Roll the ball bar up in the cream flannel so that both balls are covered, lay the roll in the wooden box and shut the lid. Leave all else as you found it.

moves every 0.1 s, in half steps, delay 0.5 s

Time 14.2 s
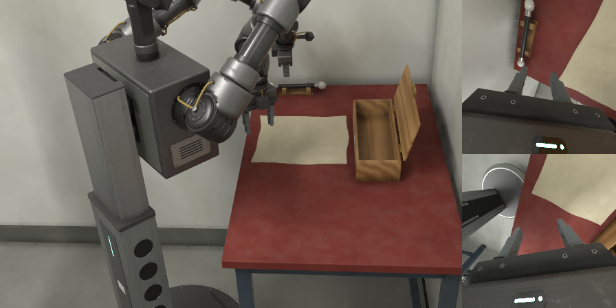C534 R500758670500600500589500546070e528640641 L527755759503591541493541409046e472663744

L519542551
L510518527
hold
hold
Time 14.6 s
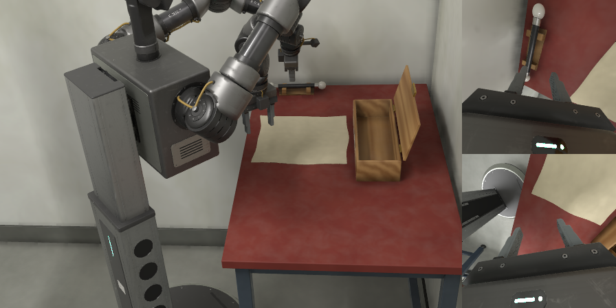C534 R500758670500600500589500546070e528640641 L533770776503591540491540409046e475678750

L498500499
hold
L500500500
L501510504500502500500e501514503
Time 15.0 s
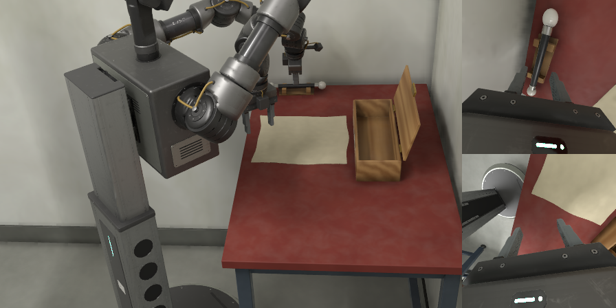C534 R500758670500600500589500546070e528640641 L537777785504591540491541409046e478691750

L500528513e499538508
L500544519
L501550522500502500500
L504546520500502500500
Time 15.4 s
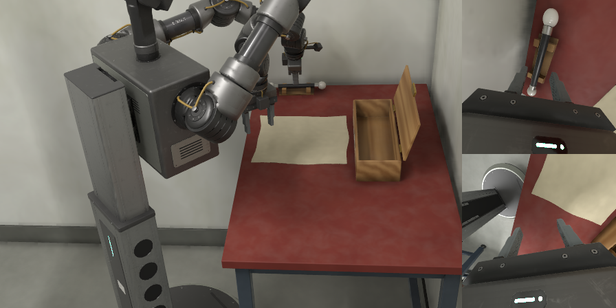C534 R500758670500600500589500546070e528640641 L536777785504591541491541409046e477691750

L501542517e506550494
L500530513e506540496
L500516506
hold
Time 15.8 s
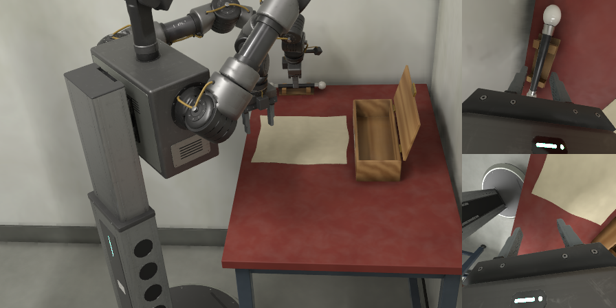C534 R500758670500600500589500546070e528640641 L537783788504591540490541409046e477696751

hold
L498498499500500500460
L500500500500500500460
L499500502500500500460
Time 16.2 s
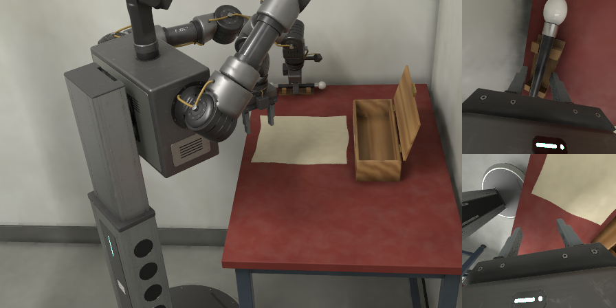C534 R500758670500600500589500546070e528640641 L537791791504591540490541409046e478705750

L500500500500500500469
hold
hold
hold
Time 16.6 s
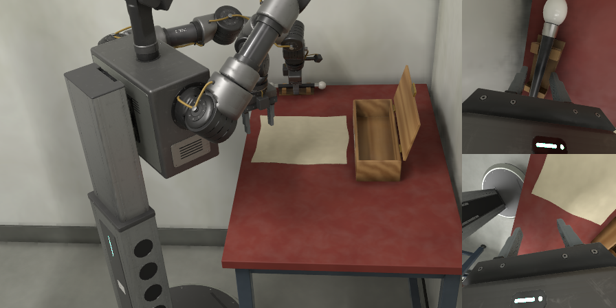C534 R500758670500600500589500546070e528640641 L537791791505591540490541409045e478706750

hold
R496510499500508500464 L500480500
R494522500500518500500 L499458497
R488538498500530500500 L499436491498506499500
R486548497500540500500 L497432478496514501500
R482558496500548500500 L494448449493530502500
R482562496500552500500 L489474418488546504500
